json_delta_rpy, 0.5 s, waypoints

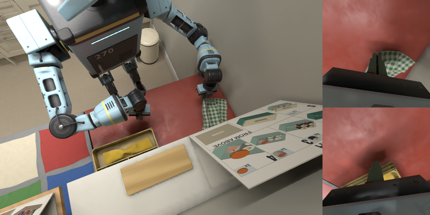R 403 -48 88, 12 -7 -99, 52 85 1, 0. L 488 346 68, 13 -6 -99, 33 94 -1, 3. Base. Camera 650 -111 964, -26 21 -94, 54 84 4

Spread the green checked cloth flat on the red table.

{"right": {"position": {"x": 0.1, "y": -0.1, "z": 0.0}}, "left": {"position": {"x": -3.6, "y": -7.9, "z": 6.4}, "rotation": {"roll": -0.1, "pitch": -0.5, "yaw": 1.5}, "grip": 0.00}, "base": {"forward": 0.3, "left": 0.3, "turn_left": 0.0}}
